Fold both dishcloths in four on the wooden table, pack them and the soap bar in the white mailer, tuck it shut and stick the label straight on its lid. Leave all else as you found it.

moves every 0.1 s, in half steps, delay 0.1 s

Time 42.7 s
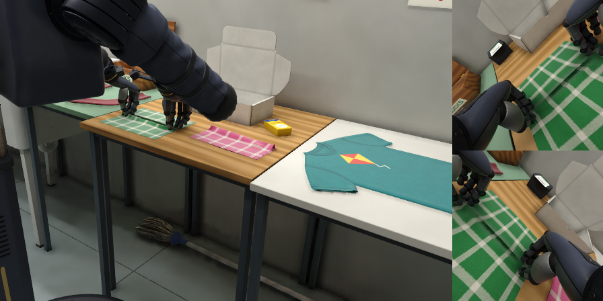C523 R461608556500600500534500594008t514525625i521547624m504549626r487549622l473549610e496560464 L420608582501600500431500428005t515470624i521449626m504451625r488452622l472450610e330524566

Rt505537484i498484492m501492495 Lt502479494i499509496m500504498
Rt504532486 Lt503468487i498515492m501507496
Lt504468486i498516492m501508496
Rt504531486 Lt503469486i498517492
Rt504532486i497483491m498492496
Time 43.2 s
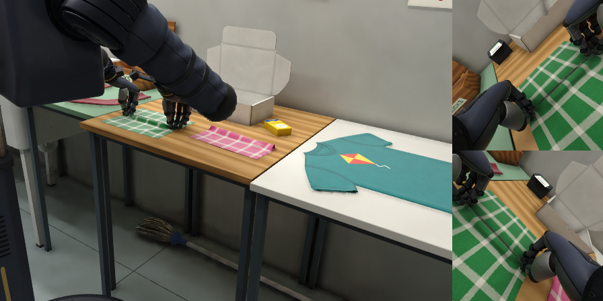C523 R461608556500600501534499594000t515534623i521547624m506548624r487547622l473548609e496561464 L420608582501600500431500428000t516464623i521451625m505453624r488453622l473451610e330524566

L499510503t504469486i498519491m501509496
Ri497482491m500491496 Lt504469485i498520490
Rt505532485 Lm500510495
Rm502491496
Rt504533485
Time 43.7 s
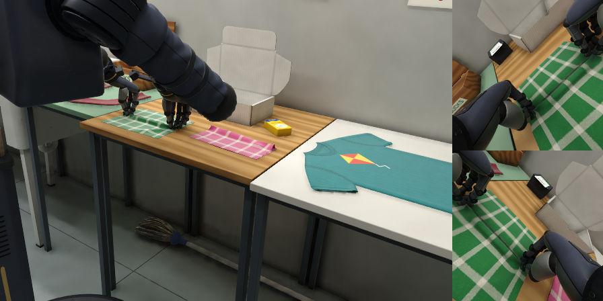C523 R461608556500600501534499594000t515535624i522547625m507547625r487547622l473548609e496561464 L420608582500600500431500428000t517464624i522450625m507452625r488453622l473451610e330524566

Lt503468485
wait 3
Li496521490
hold
hold
Lt503468485
hold
hold
L496512501
R504508499 L496508501t503468484
R499488492 L491488495
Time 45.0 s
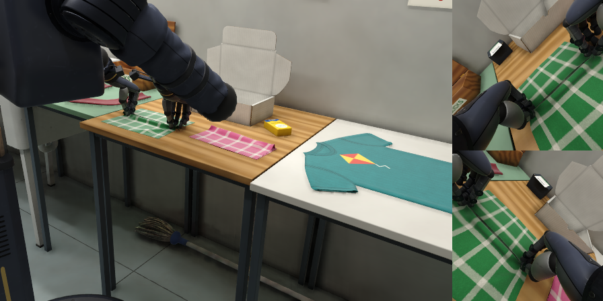C523 R461608556500600501534499594000t515535624i522547625m508547625r487547622l473548609e496561464 L420608582501600500431500428000t517462624i522450626m503455624r488453622l473451610e330524566

R493464483 L489462487
R489442478m497490495e520480501 L486442482
R490438476 L487438479
R494462485 L492460486
R499488496
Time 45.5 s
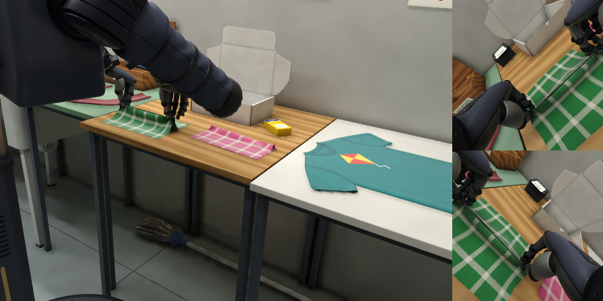C523 R459597551501600501534499594000t515535624i522547625m508547625r487547622l473548609e500557464 L417597578500600500431500428000t517462624i522450626m503455624r488453622l473451610e325518562

hold
hold
hold
hold
R489472478 L486470482495500504500
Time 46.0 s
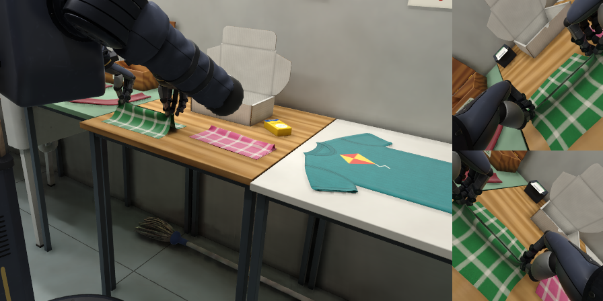C523 R459596551500600500534500594000t515535624i522547625m508547625r487547622l473548609e500557464 L417596577500600499431500428000t517462624i522450626m503455624r488453622l473451610e325518562

R475442458 L475442463488500509500
R469428448 L469428450485500510500
R470432445 L469430448483500511500
R473436453 L472436455483500511500
R482448464e504480511 L480446467485500510500
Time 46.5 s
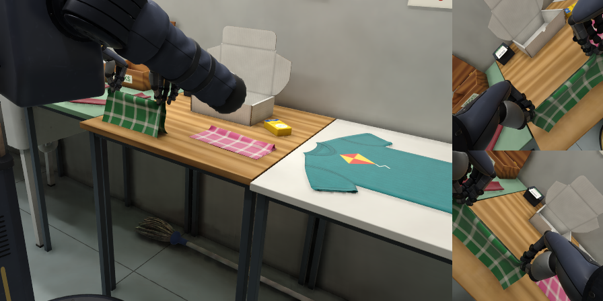C523 R452583541500600501534499594000t515535624i522547625m508547625r487547622l473548609e501555464 L411583568494599490431488428000t517462624i522450626m503455624r488453622l473451610e318512558

R501482497 L499480498495500504500
R521516531 L518516529503500497500
R531540550 L529540547507502495500
R533548556 L530548553509500494500
R533554551 L529552551509500494500
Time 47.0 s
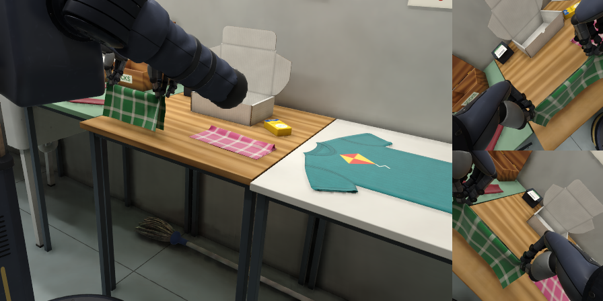C523 R453580543500600500534500594000t515535624i522547625m508547625r487547622l473548609e502553465 L412580569492599487432485429000t517462624i522450626m503455624r488453622l473451610e319512559

R532554548 L527554547509500496500
R532556548 L529554547509500496500
R533556550 L530554548509500494500
R533556551e489502511 L530556548507500495500
R533556550e487498516 L530556548507500495500e536526520
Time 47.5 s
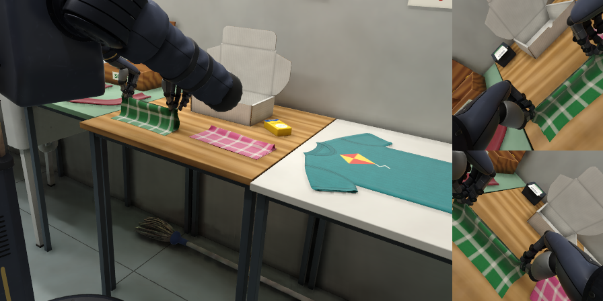C523 R462596558500600500534500594000t515535624i522547625m508547625r487547622l473548609e498555467 L421595584497600494431494428000t517462624i522450626m503455624r488453622l473451610e330521565

R533554550e489486522 L529554547509500494500
R530552544e492474524 L527548545509500496500
R522532528e498480516 L517534528506500498500
hold
hold
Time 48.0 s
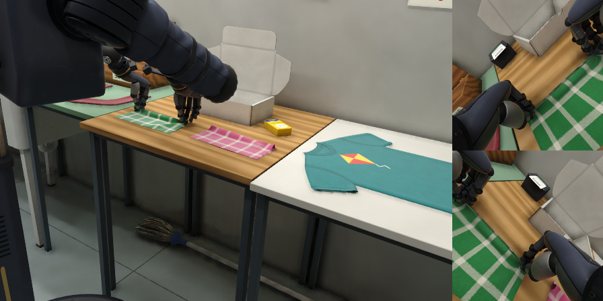C523 R469607568500600500534500594000t515535624i522547625m508547625r487547622l473548609e496552472 L427607594500600499431499428000t517462624i522450626m503455624r488453622l473451610e337526569

hold
R503502503t504529487i497486493m497493496r500503501l499503500 L501500502t502473488i497517492m502504497r499497500l499498500
R505502507t502511495i499505500m497506499r499511501l496512501 L505500507t500491496i499500499m500491501r498488501l497487501
R504502509t500490500i501522501m497523500r499521501l498526501 L505500507t499513500i500480501m500475501r499477501l498474501
R504500509t500480501i499524501m499528501r500523500l500524500 L504500505t498522501i500475499m500475501r500475500l501474500
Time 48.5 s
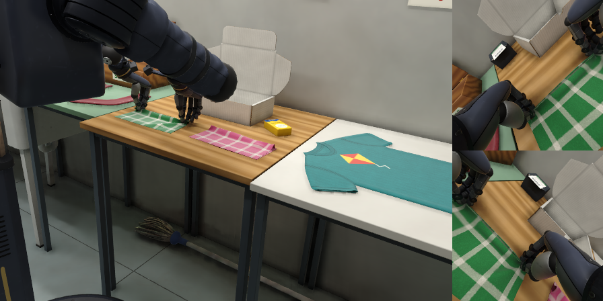C523 R469607568500600500534500594000t515536623i523549625m505548625r487550622l472552610e496552472 L428607595500600500431500428000t517461623i522448626m504452625r487449622l472448610e337526569

R501498508t499476502i498522499m500522500r501515499l502516499 L506498504t498526502i499476499m501481500
R501494508t500487501i499513499m500511500r501509499l502508499e503482507 L509494505t499514501i499488499m501488500r501491499l502493498
R503472507r500507499l501505499e513464512 L507472506t500504500i499497500m501494500r501496499l500497499
R506450504500498500500i500502500m500501500e520462507 L508450503500502500500m500497500
R518450486500484500500r500503500 L509450490500516500500l500499500
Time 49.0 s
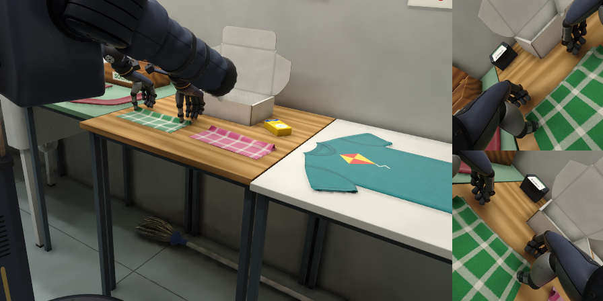C523 R470604571501600500534500594045t515516624i521577625m504577625r487574622l472578610e496547474 L429604596500600500431500428047t515484625i521423625m504424626r487424622l472422609e338526569

R534464467500470500500 L515466477500532500500
R552482447500456500500 L518484469500548500500
R564500434500446500500 L521498461500560500500
R570508427498442501500 L521504460500564500500
R566508427499440503500 L518508458500566500500
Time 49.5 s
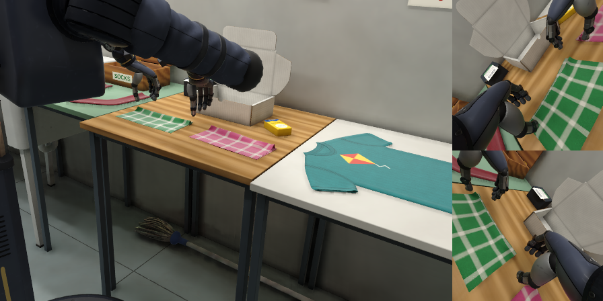C523 R480597561501600500504500600046t515516624i521577625m504577625r487577622l472580609e511543462 L433597590500600500411500454046t515484624i521423626m504423626r488423621l472421609e336523569

R566508429501438502500 L517508457499566498500
R568508428500438500500 L518508458499566498500
R568508428498440501500 L520510458500566500500
R566512429498440501500 L520510458500564500500
R562516433498442501500 L517512461500562500500
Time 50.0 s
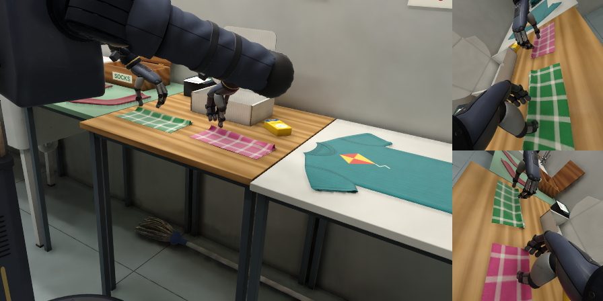C523 R500599539501600500445500584046t515516624i521577625m504577625r487577622l472580609e524541442 L439599578500600500402500519046t515484624i521423626m504423626r488423621l472421609e343525572

R553518443498448501500 L513514469500558500500e541516512
R535524463499466503500 L511524478500536500500e532510509
R516530481 L506530487
R503536492 L502534493
R501536497 L499534496500500500500
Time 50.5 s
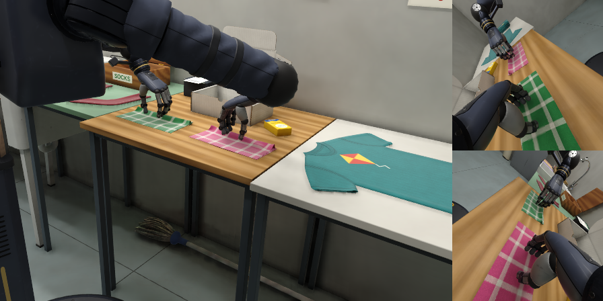C523 R509604529500600500422500563046t515516624i521577625m504577625r487577622l472580609e524543439 L442604572500600500414500550046t515484624i521423626m504423626r488423621l472421609e350528574

R500524500 L500524500
hold
R502510499t500501500 Lt500499500
Li500499500
Rt500505500i500497500m500496500r500496500l500495500 Lt500495500i500504500m500504500r500504500l500504500
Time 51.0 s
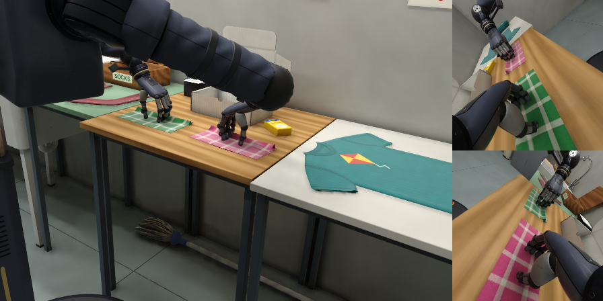C523 R510608529500600500422500563046t515516624i521577625m504577625r487577622l472580609e523545439 L442608571501600500414501550045t515484624i521424625m504424625r488423621l472421609e351530573

Ri500496500r500495500l500494500 Li500505500m500505500r500505500l500505500
Rm500495500r500495500l500494500 Lt500495500l500505500
Rt500505500i500496500m500496500r500495500l500494500 Lt500495500i500505500m500505500r500504500l500505500
R500510500500500500500m500496500r500495500l500494500 L496510501t500495500i500505500m500505500r500504500l500505500
Rt500505500i500496500m500496500r500495500l501495500 Lt500495500i500505500r500504500l500505500
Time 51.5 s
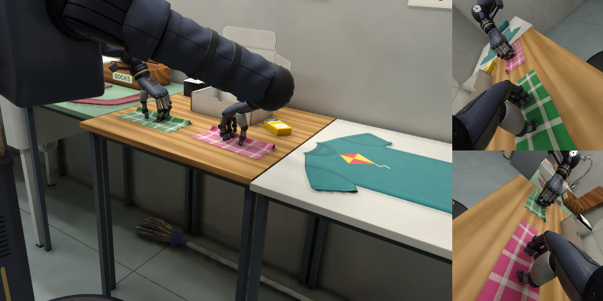C523 R510608528501600500422500563039t515518624i521572625m504572625r487570622l472571609e523545439 L442608571501600500414500550037t515481625i521428625m504430625r488429621l472427609e351530573

Rt500505500m500496500r500495500l501495500 Lt501495500i500505500m500505500r500504500l500505500
Rt500506500i500497501m500496501r500495500l500495500 Lt501494500i500505500m500505500r500504500l500505500
Rt500506500i500497501m500496501r500495500l500495500 Lt501494500i500505500m500505500r500504500l500505500
Rt500507500i500496500m500495500r500495500l500495500 Lt501493500i500505500m500505500r500504500l500505500
Rt500507500i500494500m500494500r500495500l500495500 Lt500493500i500505500m500505500r500504500l500505500
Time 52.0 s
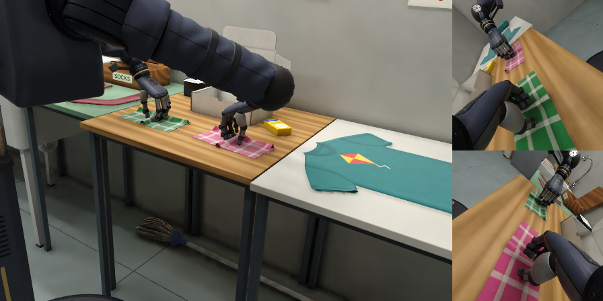C523 R510608529501600501422500563029t515523625i521568626m504566626r487563622l472563609e523545439 L442608571500600500414500550025t515475625i521435625m504437625r488435621l472435609e351530573

Rt500507500i500494500m500494500r500495500l500495500 Lt500493499i500505500m500505500r500504500l500505500
Rt500507500i500495500m500494500r500495500l500495500 Lt500493499i500505500m500505500r500504500l500505500
Rt500508500i501494500m500494500r500495500l500495500 L501510502t501493500i500505500m500505500r500504500l501505500
Rt500508500i501494500m500494500r500495500l500495500 L499510503i500506500m500505500r500504500l501505500
Rt500509499i500494500m500494500r500495500l500495500 Lt500495500i500506500m500505500r500504500l500505500
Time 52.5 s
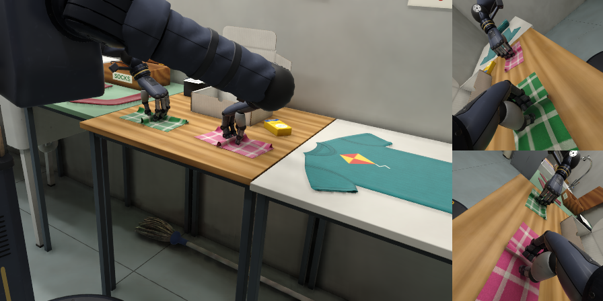C523 R510608528501600501422500563013t515530626i521559626m504556626r487554622l472555609e523545439 L442608571501600500414501550009t515467625i521443626m504444626r488442621l473444609e351530573

Rt500504499i500493500m500494500r500494500l500495500 Lt500493500i500506500m500506500r500504500l500505500
Ri500493499m500493499r500494500l500496500 Lt500492499i500507499m500506499r500505500l500505500
Ri500493499m500493499 Lt500492499i500507498m500506499r500505500l500504500
Ri500493498 L494512502t501489497m500503498r500507500
Ri500495499 Lt503476491i499512495m501507496r500506500
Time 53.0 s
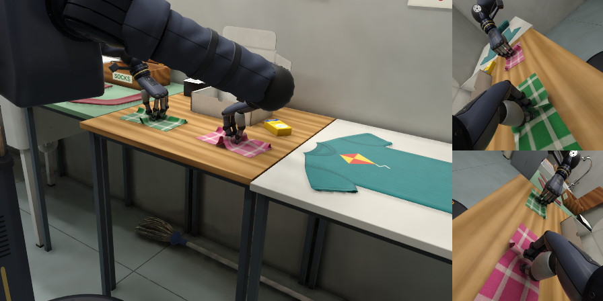C523 R510608529501600501422500563003t514532625i521551626m504549626r487547622l472549609e523545439 L442608571501600500414501550002t514464626i521448626m504448626r488448622l472450609e351530573

Rt502515496i499494498m500496498 Lt504465484i498518492m501510495
Rt503528490i498488495m501493496 L499512503t505463481i498520491m501511494
Rt505538483i498483491m501490494
hold
Ri499482491
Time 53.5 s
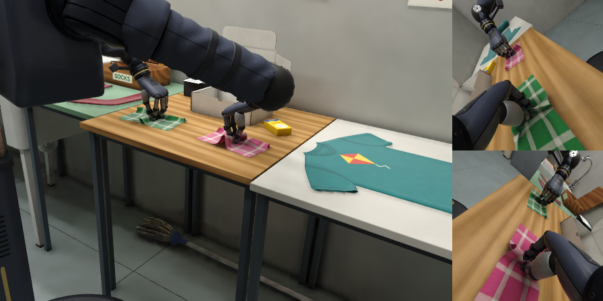C523 R510608529501600501422500563000t515535625i520550625m506549626r487547622l472549609e523545439 L442608571501600500414501550000t514462625i520449626m503448625r488453622l472451609e351530573

Lm502511495
Lt506463482
hold
L494512502
hold
hold
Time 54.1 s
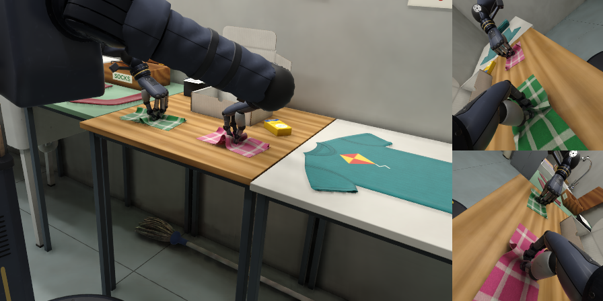C523 R510608529501600501422500563000t515535625i520550625m508549626r487547622l472549609e523545439 L442608571501600500414501550000t513462625i520448626m506448626r488453622l472451609e351530573

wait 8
R499510498 L494510500
R498500501 L496500500
R496488501 L499488498
R493462505 L506462498
R491436506 L512436493
R486426508 L517426489
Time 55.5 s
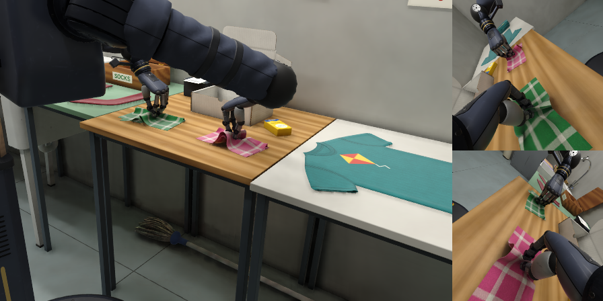C523 R509600530501600500422500563000t515535625i520550625m508550626r487547622l472549609e524542439 L443600570500600500414500550000t514462625i520448626m506448626r488453622l472451609e350528574

R479426513e512460508 L522426485
R471424520 L531424481
R467424526 L537424479
R465428527 L537426479e528478511
R473438519 L529438482e521476509
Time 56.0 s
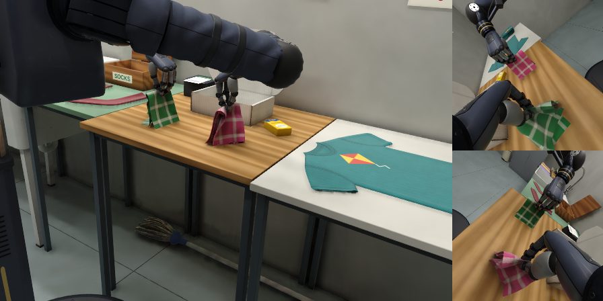C523 R502582534501600500422500563000t515535625i520550625m508550626r487547622l472549609e526534442 L450582566500600500414500550000t514461625i520448626m506448626r488453622l472451609e352524575

R499472498 L500472500
R530510477 L469512519
R547536466 L452536530
R548548464 L448548531
R546552465 L448552531
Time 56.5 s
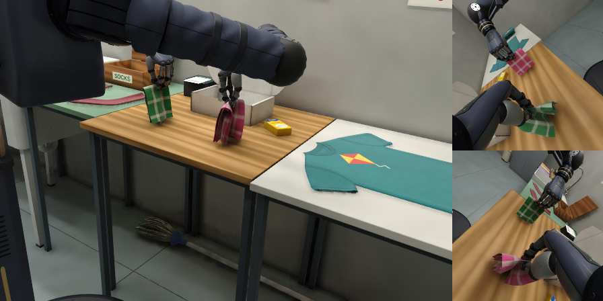C523 R507581531500600500422500563000t515535625i520550625m508550626r487547622l472549609e527533440 L446581569500600500414500550000t514461625i520448626m506448626r488453622l472451609e350521575

R546552465 L447552530
R546552465 L449552529
R546552465e501514476 L452554530
R547554466e500512478 L452552530
R547554466 L450552531
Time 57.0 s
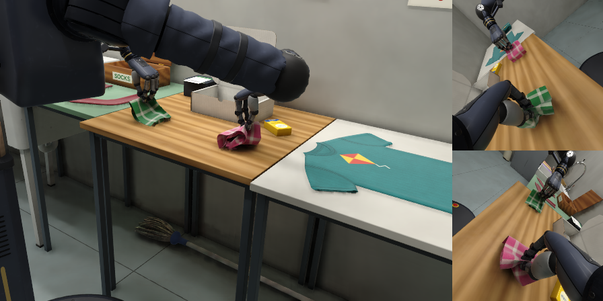C523 R519595521500600500422500563000t515535625i520550625m508550626r487547622l472549609e527539432 L432595577500600500414500550000t514461625i520448626m506448626r488453622l472451609e341523571

R544554465 L452554530
R543546468 L455548527
R528530478 L472530515
L490510506
hold
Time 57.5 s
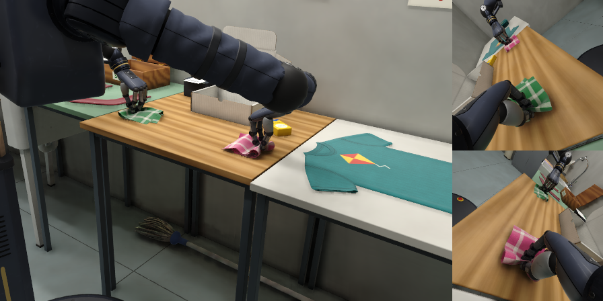C523 R529606514500600500422500563000t515535625i520550625m508550626r487547622l472549609e527543428 L422606583500600500414500550000t514462625i520448626m506448626r488453622l472451609e337525569

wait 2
Rt504533485i499482492r500501500 Lt506465482m499511494r500499500
Rt502522491i500493496m497496497r499507501l498506501 Lt504478490i500509496m499503497r499492501l499494501
Rt500501498i501509500m496512499r499518501l499516501 Lt502501498i501491500m498489500r499480502l498483501
Rt500487499i501523501m497520499r500526501l500523500 Lt502516499i501486499m499482499r499479501l500477500
Rt500483500i500519500m499516499r500518499 Lt501521500i500481499m499483499r501487499
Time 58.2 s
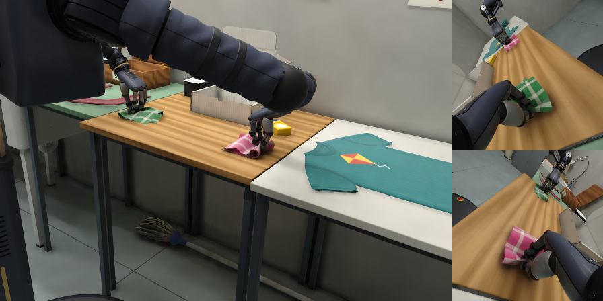C523 R529606514500600500422500563002t515538623i521555625m505555625r486558623l470559610e527543428 L422606583500600500414500550002t514460623i521444626m504442625r487441623l470440610e337525569

Ri500515499m499514500r501510499 Lt500518501i500484500m500488500r501492498
R500500500t500494501i500505499m500506500l501505499 Lt500507500i500492500m500495500r501494499l501496499
Ri500502500 Lt500501500
Lt500499500
Rt500501500i500499500
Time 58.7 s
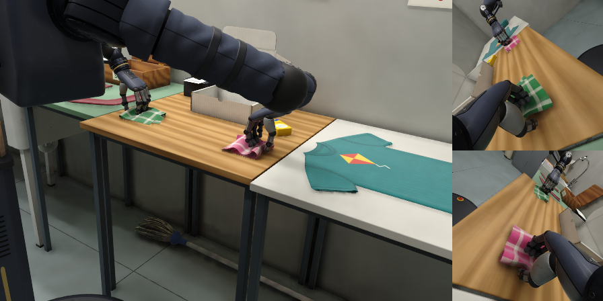C523 R529606514500600500422500563037t515521625i521573625m504572625r487573622l472575609e527543428 L422606583500600500414500550037t515479624i521428625m504428625r488427621l472426609e337525569

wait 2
R500498500
R500492500 L500492500
R500482500 L500482500
R500466500 L500466500
R499458498 L500458500
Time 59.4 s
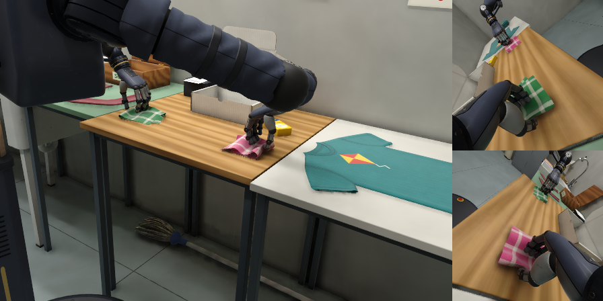C523 R529603514500600500422500563036t515521624i521572625m504572625r487573622l472575609e527542428 L422604583500600500414500550037t515479624i521428625m504427625r488427621l472426609e337525569

R499472498 L500472500
L500490500
hold
hold
R507514495500492500500 L491514504500488500500
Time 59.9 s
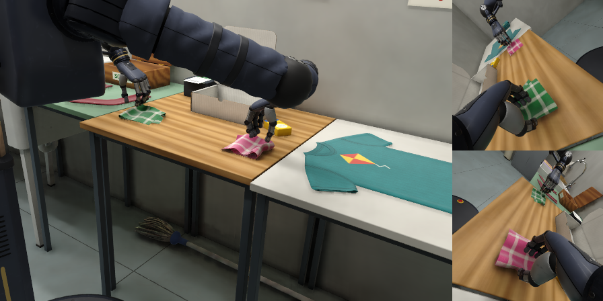C523 R529599514500600500422500563036t515521624i521572625m504572625r487573622l472575609e528540427 L422599584500600500414500550037t515479624i521428625m504427625r488427621l472426609e335523569

R513528490500484500500 L482528509500478500500
R512534491500484500500 L480534510500480500500
R509532494500486500500 L486534508500484500500
R507530495 L495532504
R503528497 L500528500
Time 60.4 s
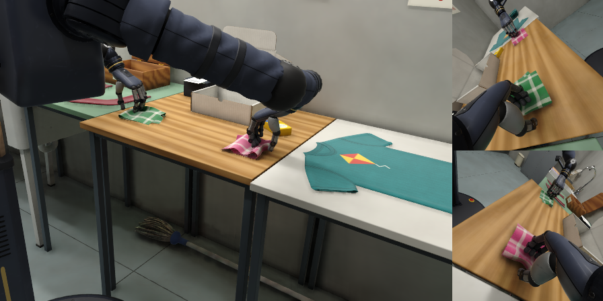C523 R531606512500600500415500553036t515521624i521572625m504572625r487573622l472575609e526542430 L418606586500600500407500537037t515479624i521428625m504427625r488427621l472426609e333523567

L502516499
R501508497 Li500499501m500499501
Ri500501501m500501501
Li500498501
R502508499t500504500i500498501m500497501r500495500l500495500 Lt500496500i500502501m500503501r500504500l500505500
Rt500505500i500496500m500496500r500494500l500494500 Lt500495500i500504500m500504500r500505500
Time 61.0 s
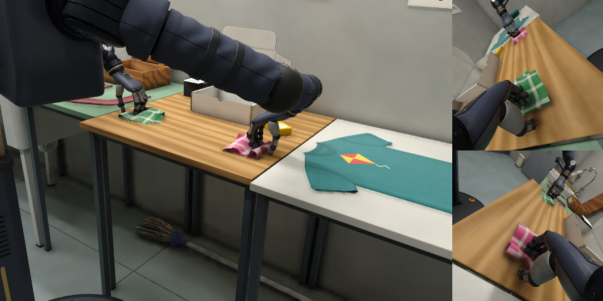C523 R531608512500600501415499553034t515522624i521571625m504571625r487572622l472574609e526544431 L419608586501600500407501537034t515478624i521430625m504429625r488428621l472427609e334524568

Ri500495500m500495500r500494500l500494500 Lm500504500l500506500
Rt500504500i500494500m500495500r500494500l500495500 Lt500496500i500505500m500505500r500505500l500505500
Rt500504500m500495500r500494500l500495500 Lt500497500r500505500l500505500
Rt500504500i500494500m500495500r500494500l500495500 L494510502t500497500i500504500m500504500r500505500l500505500
Rt500504500i500494500m500495500r500494500l501495500 Lt500496500i500505500m500505500r500505500l500505500
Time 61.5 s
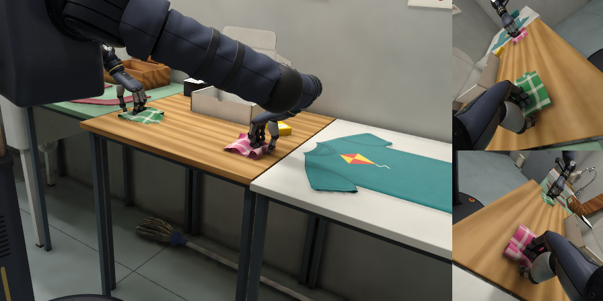C523 R531608512500600501415499553022t516528624i521566626m504565625r487563622l472566609e526544431 L419608585501600500407501537023t515472624i521434625m504435625r488435621l472435609e334524568

Rt499504500i500494500m500495500r500494500l501495500 Lt500496500i500505500m500505500r500505500l500505500
Rt499504500i500494500m500495500r500494500l500496500 Lt500496500i500505500m500505500r500505500l501505500
R504510499t500504500i500493500m500495500r500494499l500496500 Lt500496500i500505500m500505500r500505500l501505500
Rt500505500i500493499m500495500r500494499l500496500 Lt500496500i500505500m500505500r500505500l500505500
Rt500505500i500498499m500495500r500494500l500496500 Lt500496500i500505500m500505500r500505500l500505500
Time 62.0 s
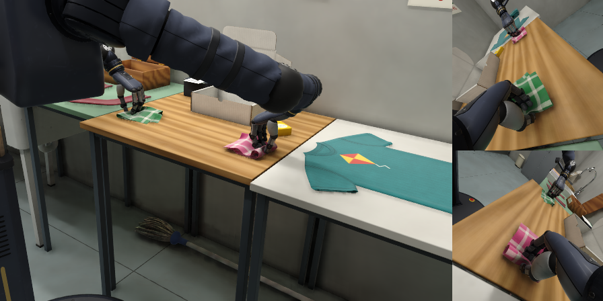C523 R531608512500600501415499553010t515533625i521559626m504558625r487554622l472559609e526544431 L419608585501600500407501537011t515467624i521440625m504441625r488443622l473442609e334524568

Rt500506500m500495500r500495500l500496500 Lt500496500i500505500m500505500r500505500l500505500
Rt500507500m500495500r500496500l500496500 Lt500495500i500500499m500505500r500505500l500505500
Rt501507499m500495500l500495500 Lt500494500i500499500m500505500r500505500l500505500
Rt501509497i500497499m500498499r500502500l500497500 Lt500493500m500506500r500505500
Rt503522492i499489497m500494497r500502500 Lt500492499m500501499
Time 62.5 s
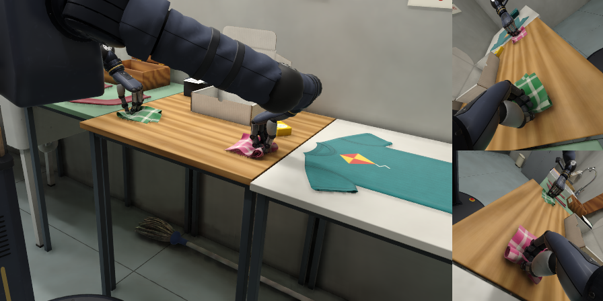C523 R531608512500600501415499553004t514537626i521558625m504554626r487547622l472552609e526544431 L419608586501600500407501537005t514464625i521441625m504447626r488450622l472450609e334524568

Rt505533484i499483493m501491495r500501500 Lt501489497i500504499m501503499r499500500l500499500
Rt506536482i499482493m501489495 Lt503477491i500511496m501507497r500499500
Lt505467483i499517493m501511495
Ri499484493 Lt505466482i499517493
R500510500l500499500
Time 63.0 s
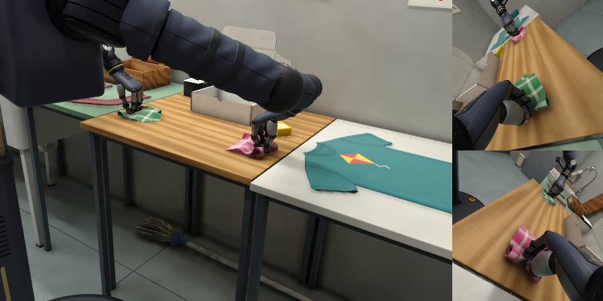C523 R531608512500600501415500553000t514540624i521555625m504555626r487549622l472552609e526544431 L419608586501600500407500537000t515458624i521445625m504448626r488452622l472450609e334524568

L497510499m501511495
hold
L499510498
L497510499
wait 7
R500508500e503494501 L499508498
R496500501 L501500497
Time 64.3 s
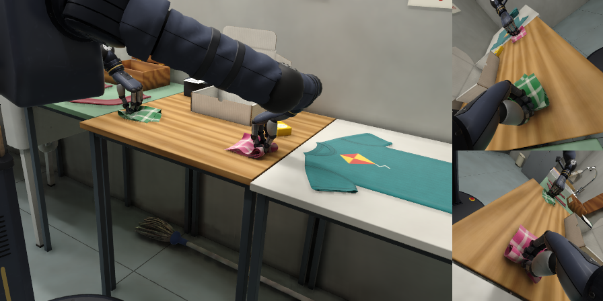C523 R531608512500600501415500553000t514540625i522555625m504555626r487549622l472551609e526544431 L418608586501600501407500537000t515458624i522446625m505448625r488452622l472450609e334524567

R490476506 L508476493e498488501
R481448512 L518448486r500501500e496478501
R477430513 L524432484
R477430511 L526430485
R476430516500504500500 L533430487500504500500
